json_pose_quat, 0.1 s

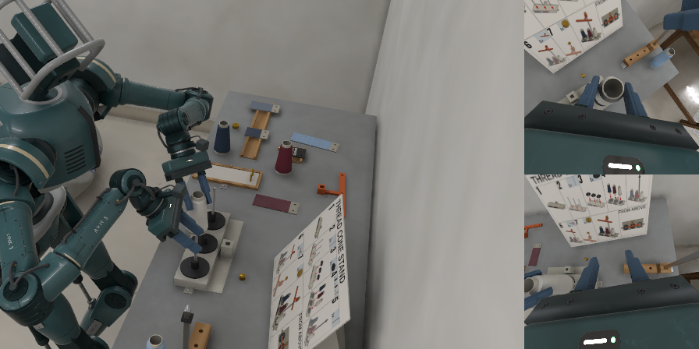R 474 -213 295, 70 12 -70, 17 -99 0, 48. L 439 -48 262, 46 -47 -76, -71 -70 0, 43. Base. Camera 704 -1236 1283, -8 79 -60, 98 17 9
{"right": {"position": [0.474, -0.213, 0.295], "rotation": [0.032, -0.919, -0.076, -0.386], "gripper": 0.048}, "left": {"position": [0.439, -0.048, 0.262], "rotation": [0.136, 0.864, -0.362, 0.322], "gripper": 0.043}, "base": [0.000, 0.000, 0.000]}

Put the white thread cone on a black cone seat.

{"left": {"position": [0.439, -0.048, 0.252], "gripper": 0.033}}
